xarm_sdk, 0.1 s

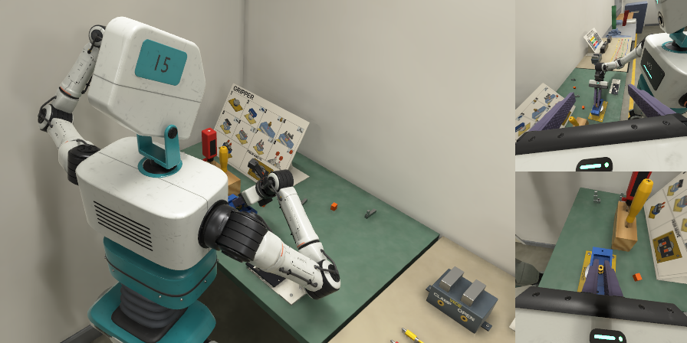R 428 5 93, 18 66 -73, 96 -27 0, 12. L 350 206 463, 7 -86 -50, -100 -8 1, 128. Base. Camera -569 -616 1068, 71 39 -59, 51 -86 4
right.set_servo_cartesian([427.6, 5.3, 92.9, -180.0, -43.2, 74.4])
right.set_gripper_position(81)
left.set_servo_cartesian([349.8, 205.6, 462.6, 179.1, -60.0, -84.4])
left.set_gripper_position(850)
base.move(0.0, 0.0, 0.0)

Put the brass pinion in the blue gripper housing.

right.set_servo_cartesian([427.6, 5.3, 92.0, -180.0, -43.1, 74.4])
right.set_gripper_position(181)
left.set_servo_cartesian([350.0, 205.6, 462.6, 179.1, -60.0, -84.4])
base.move(-0.2, 0.0, 0.0)
